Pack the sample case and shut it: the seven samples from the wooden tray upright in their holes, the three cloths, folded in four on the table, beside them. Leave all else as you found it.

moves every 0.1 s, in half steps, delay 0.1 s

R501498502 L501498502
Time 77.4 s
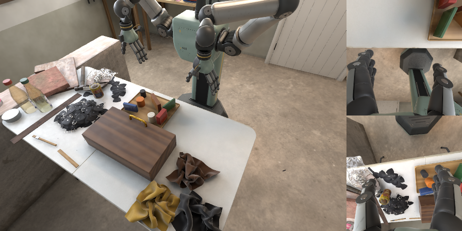C548 R438630482500600501582501442126t500425645i523574647m500574647r477574647e435554558 L528640424501600501418500557126t500576645i523426647m500426647r477426647e601561443

B503502503
B510509512
R501500498 L501500498 B519518523
B528528534
B535535543
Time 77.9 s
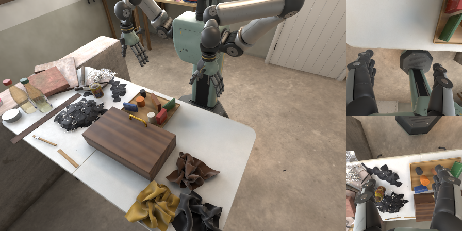C548 R442630471500600500584500446126t500425645i523574647m500574647r477574647e435554549 L534640417501600500415501553126t500576645i523426647m500426647r477426647e605561440

B540540549
B543543553
B544545555
B544545555
B540541550
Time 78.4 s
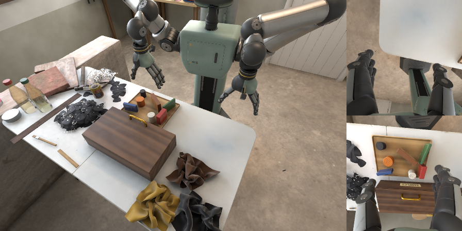C548 R466630420500600501593501464126t500425645i523574647m500574647r477574647e443554499 L567640385501600501406501535126t500576645i523426647m500426647r477426647e631561423

B535535545
B530529537
B522521527
B512512515
hold
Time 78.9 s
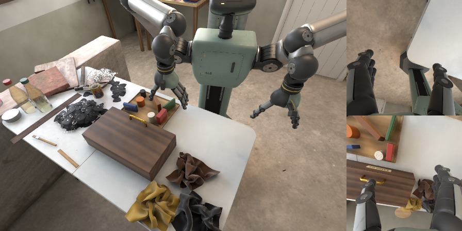C548 R490630388499600501597501477126t500425645i523574647m500574647r477574647e456554460 L595640368500600501402500522126t500576645i523426647m500426647r477426647e654561414

hold
hold
hold
hold
hold
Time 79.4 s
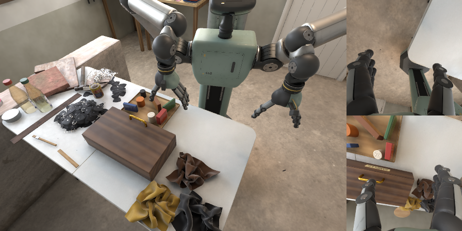C548 R490630388499600501597501477126t500425645i523574647m500574647r477574647e457554458 L595640368501600501402500522126t500576645i523426647m500426647r477426647e655561413

hold
hold
hold
R499500502 L499496502
Re497496495 L500492500e497494497
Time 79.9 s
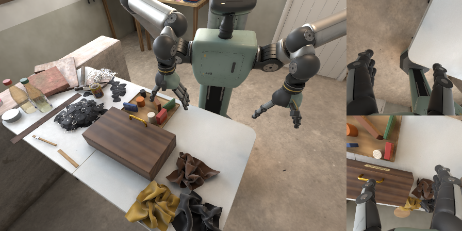C548 R490630388499600501597501477126t500425645i523574647m500574647r477574647e458554457 L595640368501600501402500522126t500576645i523426647m500426647r477426647e655561413

L499488502e499488498
Re494492492 L501486502e499486498
Re492492491 L501482502e499484498
Re490488491 L499478502e497478497
Re488484490 L499474502e497474497
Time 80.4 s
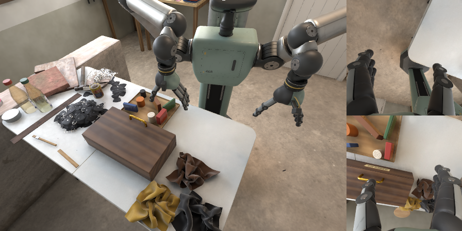C548 R490630388499600501597501477126t500425645i523574647m500574647r477574647e456553456 L595636368501600501402500522126t500576645i523426647m500426647r477426647e655558413

R501500502e489484488 L499472502e499472498
Re490482486 L501468502e499470498
Re487480488 L501466502e499468498
R499500502e488478486 L499464502e497464497
Re488478484 L499462502e497462497
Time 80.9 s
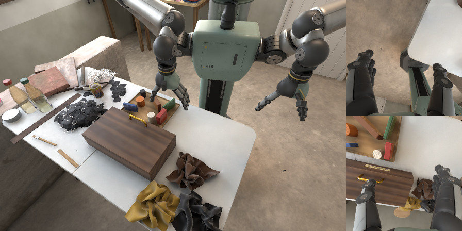C548 R490630388499600501597501477126t500425645i523574647m500574647r477574647e453548454 L595628368501600501402500522126t500576645i523426647m500426647r477426647e655550413

Re488476484 L499460502e497460497
Re488476484 L501458502e499460498
Re488476484 L501456502e497458497
Re491476483 L499454502e496458499
Re491476483 L499454502e496458499
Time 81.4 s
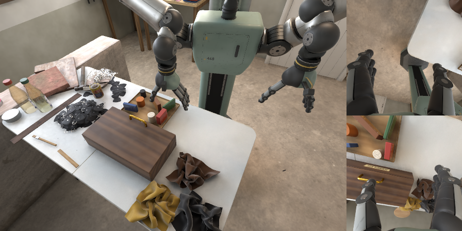C548 R490630388499600501597501477126t500425645i523574647m500574647r477574647e449541450 L595617368501600501402500522126t500576645i523426647m500426647r477426647e655539413

Re491476481 L499454502e496458499
Re493476481 L499454502e496458499
Re493476481 L501452502e496458499
Re493476481 L501456502e496458499
Re496476480 L499456502e497458497
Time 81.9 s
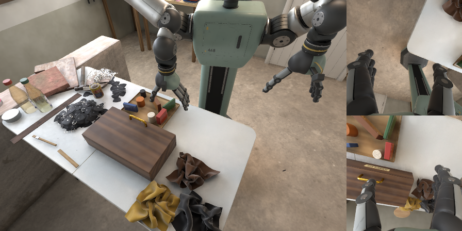C548 R490630388499600501597501477126t500425645i523574647m500574647r477574647e447534446 L595604368501600501402500522126t500576645i523426647m500426647r477426647e655527414

Re496476480 L499458502e497458497
Re496476480 L499458502e497458497
Re496476480 L501458502e497460497
Re498478480 L501460502e499460496
Re498478479 L501462502e499462496
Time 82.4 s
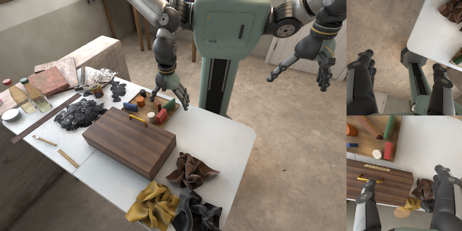C548 R490630388499600501597501478126t500425645i523574647m500574647r477574647e446527441 L595593368501600501402500522126t500576645i523426647m500426647r477426647e655516414

R502498501e498478479 L499466502e497462495
R502498501e498478479 L499468502e498462493
Re499482483 L501470502e499468496
Re500486487 L501474502e499474498
Re499490489 L501476504e497478497
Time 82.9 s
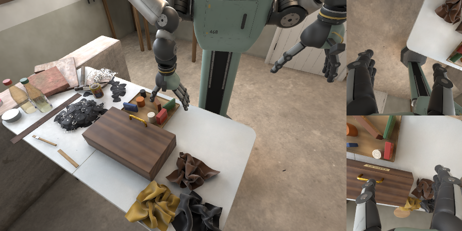C548 R490630388499600501597501478126t500425645i523574647m500574647r477574647e445521436 L595585368501600501402500522126t500576645i523426647m500426647r477426647e655506413

Re498492491 L499478504e497482497
R499496502e500494494 L499484502e497486497
Re500494494 L501488502e497488497
L501490502
hold
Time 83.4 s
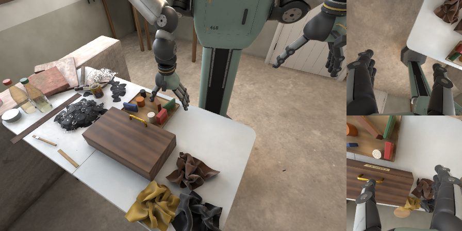C548 R490630388499600501597501478126t500425645i523574647m500574647r477574647e445519434 L595581368501600501402500522126t500576645i523426647m500426647r477426647e655501413

hold
hold
R491500502500516500500t500502500i500498500m500498500r500498500e485516500
R481504501500532500500t500506500i500494500m500494500r500494500e472532502
R475506501500536500500t500509500i500491500m500491500r500491500e465540506
R473506500500536500500t500511500i500490500m500490500r500490500e469540505
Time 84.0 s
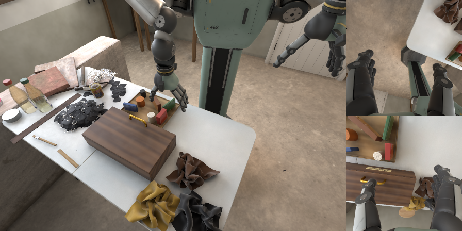C548 R488630388499600501594501467126t500427645i523571647m500571647r477571647e442522434 L595580368501600501402500522126t500576645i523426647m500426647r477426647e655501413

R475506501500536500500t500510500i500490500m500490500r500490500e470538508
R477506501500534500500t500508500i500489500m500489500r500489500e472536508
R477506501500534500500t500506499i500489499m500489499r500489499
R477506499500536500500t500506499i500489499m500489499r500489499
R475506501500536500500t500506500i500490500m500490500r500490500
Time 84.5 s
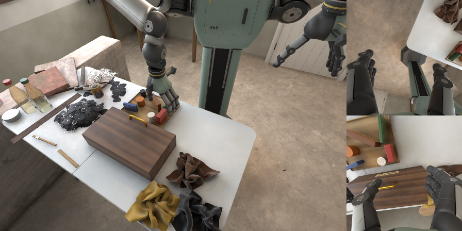C548 R481633388500600501578501438096t500440646i523554647m500554647r477554647e434532437 L595580368501600501402500522126t500576645i523426647m500426647r477426647e655501413

R477506501498534499500t500507499i500489500m500489500r500489500
R477506501498536501500t500509499i500489500m500489500r500489500
R477506499499536502500t500510500i500488500m500488500r500488500
R475504499500534500500t500510500i500488500m500488500r500488500
R475506499500534500500t500510500i500489500m500489500r500489500
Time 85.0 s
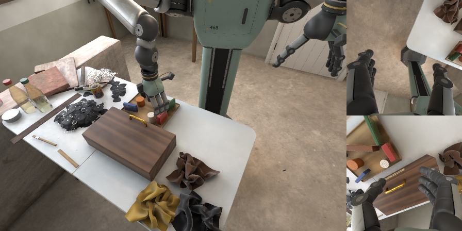C548 R474635387500600500553500415071t500450645i523539646m500539646r477539646e431535440 L595580368501600501402500522126t500576645i523426647m500426647r477426647e655501413

R477506501500536500500t500510500i500495500m500495500r500495500e494506506
R477506501500536500500t500510500i500496500m500496500r500496500e493504508
R477504501500536500500t500511500
R477506501500534500500t500502500
R477506499500534500500t500509498i500494499m500494499r500494499
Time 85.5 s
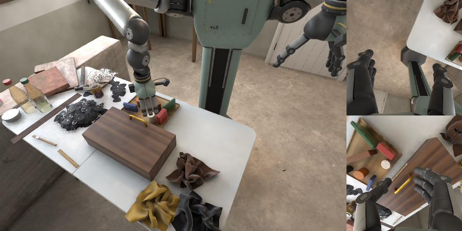C548 R468637387500600501522501402047t500464645i523529647m500529647r477529647e428538443 L595580368501600501402500522126t500576645i523426647m500426647r477426647e655501413

R477506499500536500500t500502500i500499500m500499500r500499500
R477506499500536500500t500505500i500501500m500501500r500501500
R477506501500536500500t500507499i500498500m500498500r500498500
R477506501500536500500t500500501i500502500m500502500r500502500e496504505
R477506501499536502500t500501500
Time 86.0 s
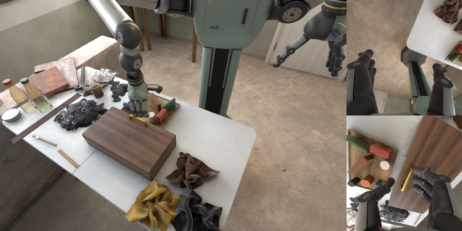C548 R461639386501600501489501401039t500470644i523527646m500527646r477527646e426541445 L595580368501600501402500522126t500576645i523426647m500426647r477426647e655501413

R477504501498534501500
R475506501498534499500i500501500m500501500r500501500
R475506499500536500500
R479506500500534500500
R489502501500520500500
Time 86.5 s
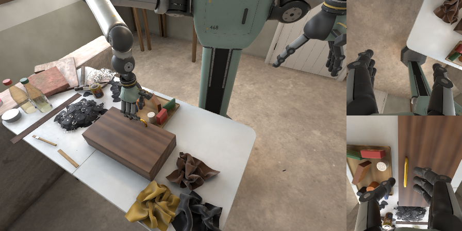C548 R454641386500600500456500410039t500471645i523528646m500528646r477528646e424544448 L595580368501600501402500522126t500576645i523426647m500426647r477426647e655501413

hold
hold
R501498502
hold
R501508502
R502528501
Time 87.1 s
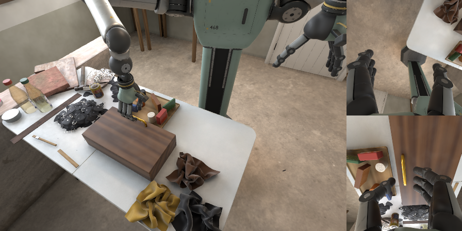C548 R453641386500600500449500414039t500471645i523528646m500528646r477528646e423544448 L595580368501600501402500522126t500576645i523426647m500426647r477426647e655501413

R500542500
R499544502
R499534502e495528494
R501516502
hold
